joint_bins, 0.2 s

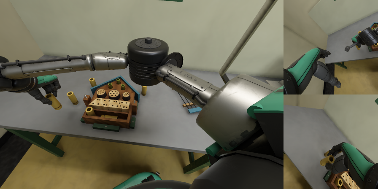R joints 91 -3 -90 75 49 -91 92, 528 131 150, 0 0 -100, 97 -24 0, 23, tips 15 28 125, 24 67 125, 6 66 125, -11 43 56, -22 42 51. L joints 108 85 -62 117 94 -91 24, 410 332 396, 0 0 -100, -99 16 0, 96, tips 15 12 123, 21 -106 124, 4 -106 125, -13 -107 122, -28 -104 102. Torso joints 272. Base. Head -28 43. Camera 114 -37 505, 58 -34 -74, -46 -88 5

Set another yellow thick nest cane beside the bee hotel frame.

114 125 121 121 116 138 132 23 128 125 128 128 130 128 128 129 128 128 127 129 128 128 129 128 129 128 128 128 128 127 255 128 128 128 128 128 128 128 128 128 128 128 128 128 128 128 128 128 128 128 128 128
